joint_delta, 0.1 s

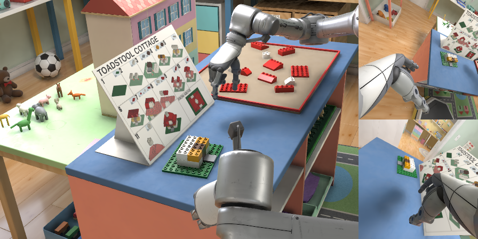R joints 13 67 -6 133 70 -73 13, 523 -333 94, 0 2 -100, 82 58 1, 49, tips 11 6 134, 16 95 135, 7 47 80, -11 43 71. L joints 51 69 -41 75 -62 81 -157, 603 298 176, -53 -63 -57, -83 25 50, 104, tips 9 10 133, 25 -112 135, 6 -113 135, -11 -113 131. Torso joints 591. Base. Camera 719 974 716, -3 -88 -48, -100 7 -7

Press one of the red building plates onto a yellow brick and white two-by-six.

R351528630527498515525500t500499500i500500501m500499499r500501499 L499499499500499499499500 T501 B500500500
